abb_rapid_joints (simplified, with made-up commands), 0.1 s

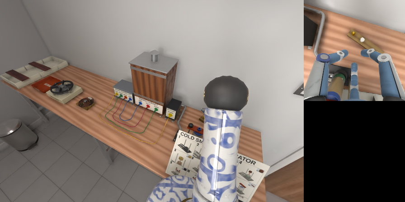R joints -2 34 -27 109 48 19 69, 581 -184 961, 42 -15 -89, -61 -78 -16, 38, tips 0 -26 147, 23 14 146, -23 13 147. Torso joints 579. Base. Camera 23 156 1609, 73 4 -69, 6 -100 0
MoveAbsJ [-2.2,33.7,-27.3,109.0,48.3,18.8,69.3], v10, fine, tool0;
g_MoveTo 37.5;
Set_thumb [0.0,-26.5,146.6];
Set_index [23.3,13.8,146.4];
Set_middle [-23.3,13.2,146.6];
Set_torso [579.1];
Set_base [0.0,0.0,0.0];

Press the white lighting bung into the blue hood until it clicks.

MoveAbsJ [6.3,38.8,-19.9,104.1,46.0,16.2,53.9], v400, fine, tool0;
g_MoveTo 37.2;
Set_thumb [0.0,-27.0,146.6];
Set_index [23.6,14.1,146.7];
Set_middle [-23.1,13.0,146.5];
